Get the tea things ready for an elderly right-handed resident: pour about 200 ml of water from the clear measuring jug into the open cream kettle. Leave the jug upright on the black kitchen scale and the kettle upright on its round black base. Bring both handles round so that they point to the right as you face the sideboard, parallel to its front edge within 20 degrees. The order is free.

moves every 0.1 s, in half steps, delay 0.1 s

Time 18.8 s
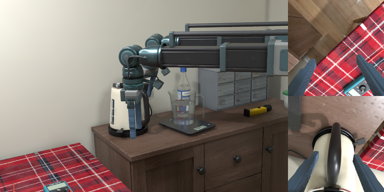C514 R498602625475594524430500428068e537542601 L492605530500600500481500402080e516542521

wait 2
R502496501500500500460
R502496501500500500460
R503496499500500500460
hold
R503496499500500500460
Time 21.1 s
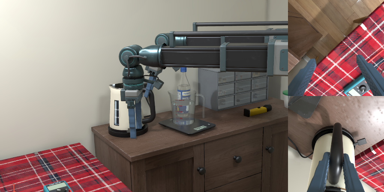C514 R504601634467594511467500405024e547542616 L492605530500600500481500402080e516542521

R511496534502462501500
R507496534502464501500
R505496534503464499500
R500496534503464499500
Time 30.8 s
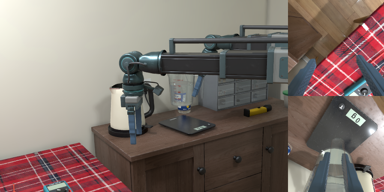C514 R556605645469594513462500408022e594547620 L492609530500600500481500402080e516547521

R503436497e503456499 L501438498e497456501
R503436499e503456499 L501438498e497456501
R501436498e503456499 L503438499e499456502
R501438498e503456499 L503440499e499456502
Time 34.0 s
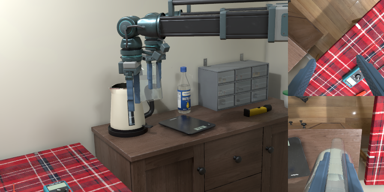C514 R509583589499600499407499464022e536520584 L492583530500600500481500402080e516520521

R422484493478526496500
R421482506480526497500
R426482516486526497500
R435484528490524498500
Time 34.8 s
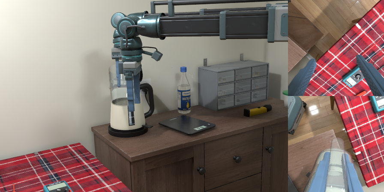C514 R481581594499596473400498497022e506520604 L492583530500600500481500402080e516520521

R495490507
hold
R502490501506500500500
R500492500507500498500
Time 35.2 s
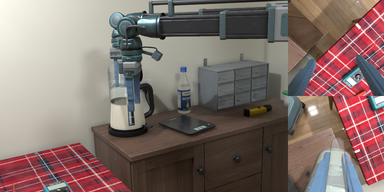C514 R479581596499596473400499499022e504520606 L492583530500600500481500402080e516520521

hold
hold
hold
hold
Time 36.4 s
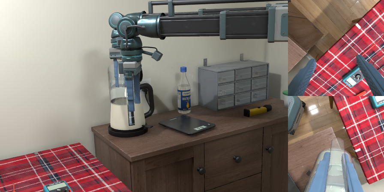C514 R479581596500597474400500500022e504520605 L492583530500600500481500402080e516520521

hold
hold
hold
hold
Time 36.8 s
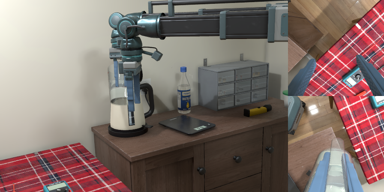C514 R479581596500597474400500500022e504520605 L492583530500600500481500402080e516520521

hold
hold
hold
hold
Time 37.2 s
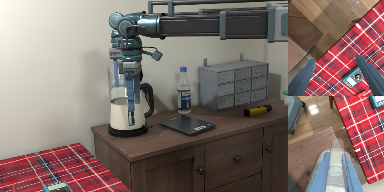C514 R479581596500597474400500499022e504520605 L492583530500600500481500402080e516520521

hold
hold
hold
hold
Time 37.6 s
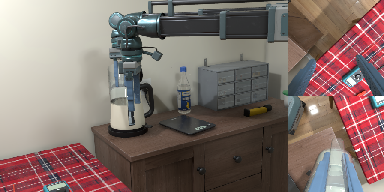C514 R479581596500597474400500499022e504520605 L492583530500600500481500402080e516520521

hold
hold
hold
hold
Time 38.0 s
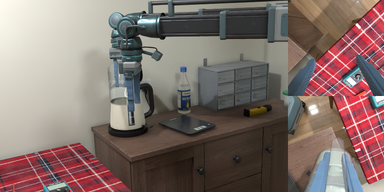C514 R479581596500597474400500500022e504520605 L492583530500600500481500402080e516520521

R503486499500500500500
R503482499494500500500
R502478501487500500500
R501474503483500500500
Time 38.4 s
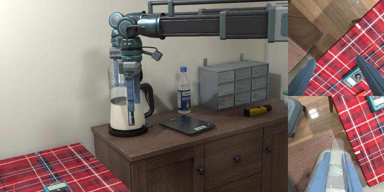C514 R479580596500595468400500500022e504520607 L492583530500600500481500402080e516520521

R502472505483500500500
R502472505485500499500
R504476501491498501500
R503482503496500501500
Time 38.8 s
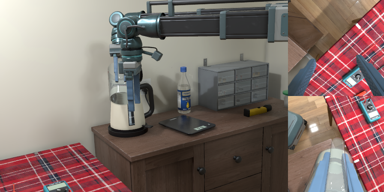C514 R479576596501588453400500499022e503520616 L492583530500600500481500402080e516520521

R504484501498500499500
R502484501500500500500
R502484501497500501500
R501480503496500501500
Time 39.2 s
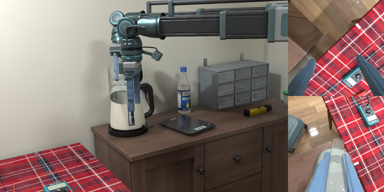C514 R479575596501586450400500499022e503520619 L492583530500600500481500402080e516520521

R502482505497500501500
R503482503498500499500
R502484505498500499500
R503482503496500499500
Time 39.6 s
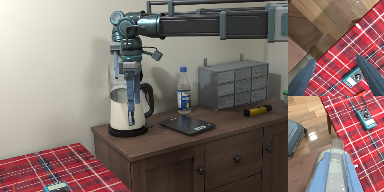C514 R479573597500583445400500499022e503520622 L492583530500600500481500402080e516520521

R502482505498500499500
R501484503497500501500
R501482503497500501500
R503486503500500500500
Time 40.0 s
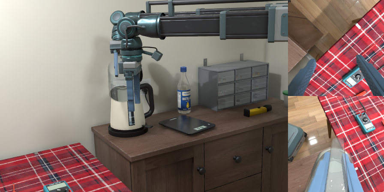C514 R479571598500580440400500499022e502520625 L492583530500600500481500402080e516520521

R503496497506500500500
R502508494519500500500
R502520490528500499500
R502524488534500500500
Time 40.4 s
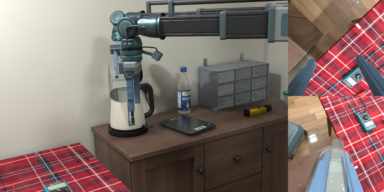C514 R479573597501583445400500499022e503520624 L492583530500600500481500402080e516520521

R503524491536500500500
R508520490535498502500
R533512484529486502500
R560504475523472502500
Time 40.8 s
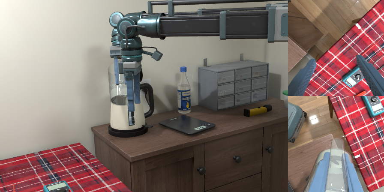C514 R480580595501594466400500498022e503520611 L492583530500600500481500402080e516520521

R573500475519466500500
R573500480518466502500
R570500489519466505500
R569498497521468506500
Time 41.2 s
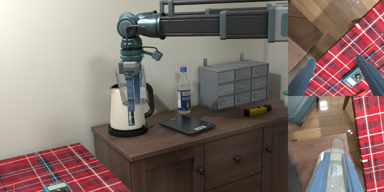C514 R495582591506597478404500473022e514520599 L492583530500600500481500402080e516520521

R569498504521468507500
R567496509520468509500
R562494516520468509500
R560494522519468511500
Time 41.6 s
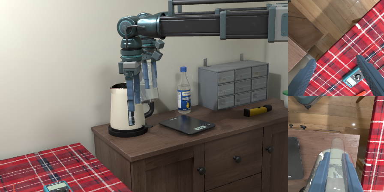C514 R509583592504600493413500451022e529520591 L492583530500600500481500402080e516520521

R558492527517468511500
R557490529517470512500
R554490534516470514500
R552488538516468514500
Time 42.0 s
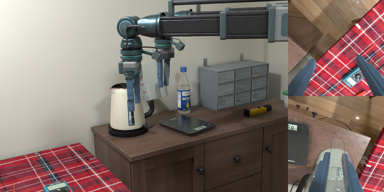C514 R521583598496600505427500432022e546520588 L492583530500600500481500402080e516520521

R550486544514468514500
R548486545514468516500
R544484548512468515500
R544484550510466514500
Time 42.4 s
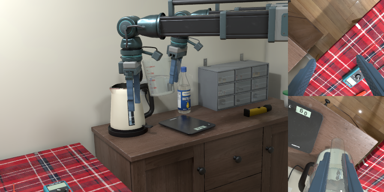C514 R531582607483598511446500416022e563520591 L492583530500600500481500402080e516520521

R540484553508466513500
R540484555508466513500
R541486557507466511500
R540486559503464510500
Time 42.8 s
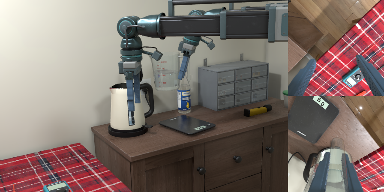C514 R539580619472595510469500405022e578520600 L492583530500600500481500402080e516520521

R540488561502464507500
R540490561503464503500
R536492560504464501500
R533492561501464503500
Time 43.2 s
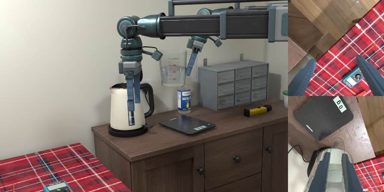C514 R548580633467594502496500400022e587520614 L492583530500600500481500402080e516520521

R531492562501464503500
R530492564501464503500
R525492560502464501500
R521492554502466501500
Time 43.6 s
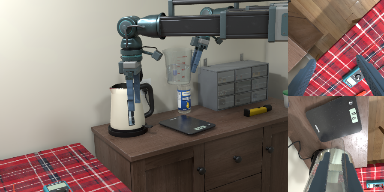C514 R554580646468594493524500403022e591520631 L492583530500600500481500402080e516520521

R515492546502470501500
R513490534499476502500
R507490522499484502500
R504490512499492502500
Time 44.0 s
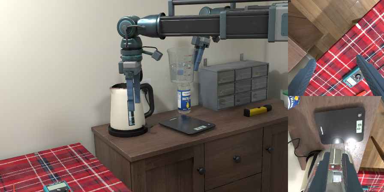C514 R556580656470594486544500410022e591520644 L492583530500600500481500402080e516520521

R503490503499496502500
hold
hold
hold
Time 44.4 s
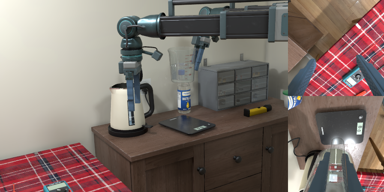C514 R557580657471594485546500411022e591520647 L492583530500600500481500402080e516520521

R501494496 L501498496
R501502496e499510504 L501506496e497510501
R501514498497498503500e500522506 L503518499e499522502
R501526498e500534506 L503530499e499534502
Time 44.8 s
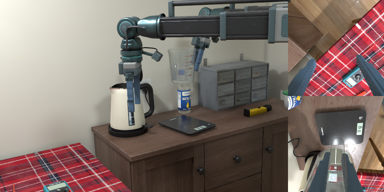C514 R557581657471595485546500411022e591521647 L492585530500600500481500402080e516521521

R503536499e499540502 L503540499e497540501
R503544497e497544497 L501548496e497544501
R501550496e494546498 L501554496e497546501
R501550498e494544498 L501554498e497544501
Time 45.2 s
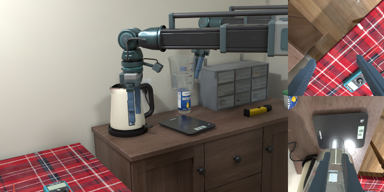C514 R557590657472595485547500412022e591529647 L492594530500600500481500402080e516529521

R501550498e498544499 L501556498e497544501
R503548499e500544500 L503554499e499544502
R503546499e502544501 L503554497e500544500
R503548499e500544500 L503556499e499544502
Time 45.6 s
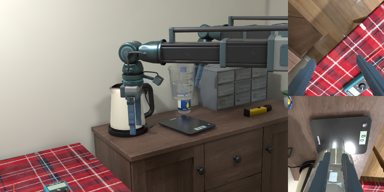C514 R557601657472595485547500412022e590539647 L492604530500600500481500402080e516539521

R501548496e498544499 L501554498e497544501
R501546496e500544500 L501552498e497544501
R501546498e500544500 L501554496e498544499
R503548499e500544500 L501554496e498544499
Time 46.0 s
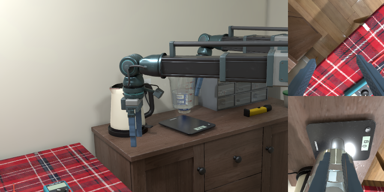C514 R557610657472595485547500412022e590549647 L492614530500600500481500402080e516549521

R501546498e500544500 L501552498e499544502
R501546496e500544500 L503552499e499544502
R501548498e500544500 L503554499e499544502
R503546499e500544500 L503552499e499544502
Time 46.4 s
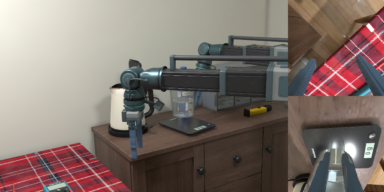C514 R557620657472595485547500412022e590559647 L492624530500600500481500402080e516559521

R503538499e506544502 L501544498e497544501
R503526499e508536503 L501532498e498536499
R501510498e500520500 L501516496e498520499
hold
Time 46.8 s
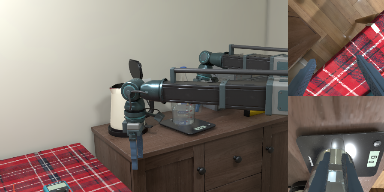C514 R557629657471594484547500412022e591569648 L492632530500600500481500402080e516569521

hold
hold
hold
R503492499
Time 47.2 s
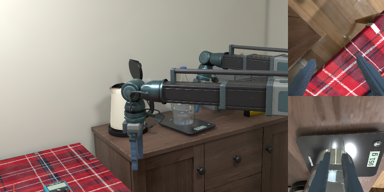C514 R557629657471594484547500412022e591569648 L492632530500600500481500402080e516569521

hold
hold
R501492498499500502500 L503496499
R503492499
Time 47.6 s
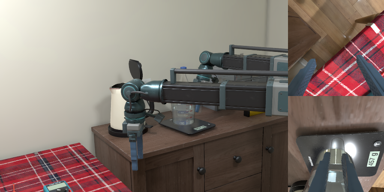C514 R557629657470594484547500412022e592569648 L492632530500600500481500402080e516569521

hold
hold
hold
R501496498500500500540
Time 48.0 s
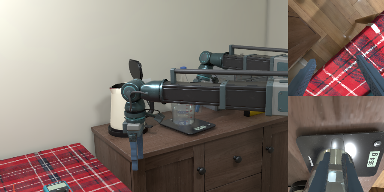C514 R557629657470594484547500412022e592569648 L492632530500600500481500402080e516569521

R501496498500500500540
R503496499499500502540
R503496499499500502540
R501496498499500502532
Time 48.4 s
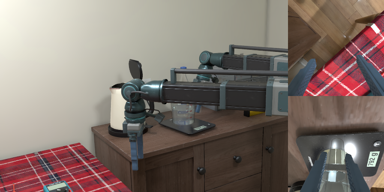C514 R557628657470594484547500412043e592569648 L492632530500600500481500402080e516569521

hold
R501496498500500500500
hold
R503498499
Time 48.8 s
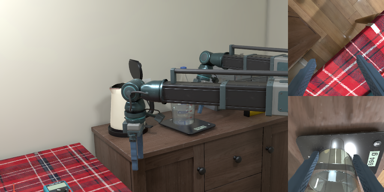C514 R557628657470594484547500412068e592569648 L492632530500600500481500402080e516569521

R509498503
R517498506503500499500
R523498508
R523498508
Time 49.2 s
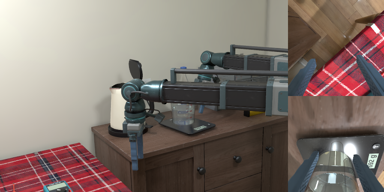C514 R559629658471594485547500412068e593569648 L492632530500600500481500402080e516569521

hold
hold
hold
R502494501 L501494498
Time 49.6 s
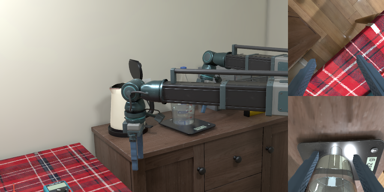C514 R561629659471594485547500412068e595569649 L492632530500600500481500402080e516569521

R502486501e499490502 L501486498e499490502
R501474498e499478502 L501474498e499478502
R501462496e498466499 L503462499e499466502
R501450498e501460503 L503452499e499460502
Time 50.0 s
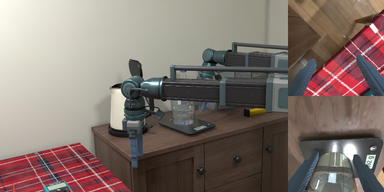C514 R561625659471594485547500412068e595567649 L492629530500600500481500402080e516567521

R503442499e503456503 L501442498e499456502
R503440499e505456504 L501438498e497456501
R501440498e503456503 L501438498e497456501
R501442498e499456502 L503440499e499456502
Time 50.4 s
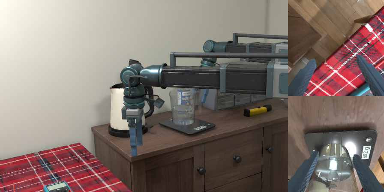C514 R561615659470594484547500412068e596557649 L492619530500600500481500402080e516557521

R501440498e499456502 L501438498e499456502
R501442498e499456502 L501440498e499456502
R503440499e499456502 L501438498e497456501
R503442499e499456502 L503440499e499456502
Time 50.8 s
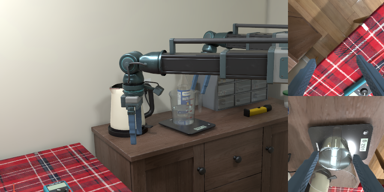C514 R561605659469594484547500412068e596547649 L492609530500600500481500402080e516547521

R501442498e499456502 L503438499e499456502
R501442498e497456501 L501440498e499456502
R501442498e499456502 L501438498e497456501
R503444499e499456502 L501440498e499456502
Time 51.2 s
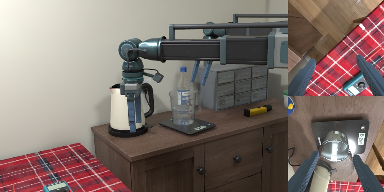C514 R561595659469594484547500412068e596537649 L492599530500600500481500402080e516537521

R501444498e499456502 L503442499e499456502
R501448498e496456501 L503446499e499456502
R501458498e494460500 L501456498e499460502
R503474499e496476501 L501472498e497476501
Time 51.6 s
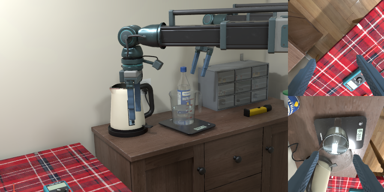C514 R561585659470594485547500412068e595527649 L492589530500600500481500402080e516527521

hold
R501498498
hold
hold
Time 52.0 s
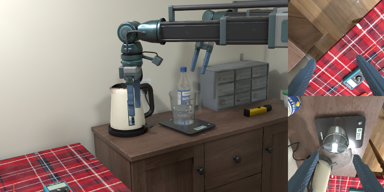C514 R561584659471594485547500412068e595524649 L492587530500600500481500402080e516524521

hold
hold
hold
hold
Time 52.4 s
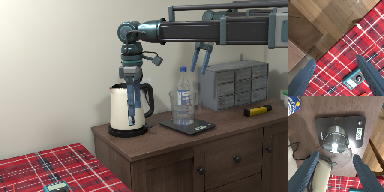C514 R561584659471594485547500412068e595524649 L492587530500600500481500402080e516524521

hold
hold
hold
hold
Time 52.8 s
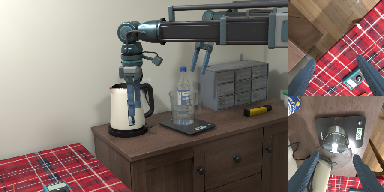C514 R561584659471594485547500412068e595524649 L492587530500600500481500402080e516524521

hold
hold
hold
hold
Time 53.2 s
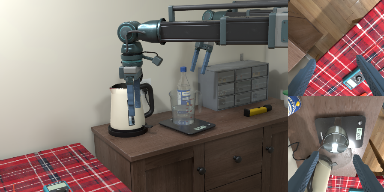C514 R561584659471594485547500412068e595524649 L492587530500600500481500402080e516524521

hold
hold
hold
hold
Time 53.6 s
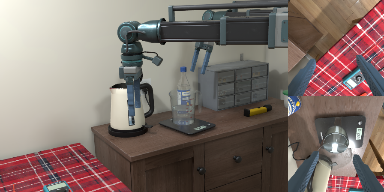C514 R561584659471594485547500412068e595524649 L492587530500600500481500402080e516524521

done
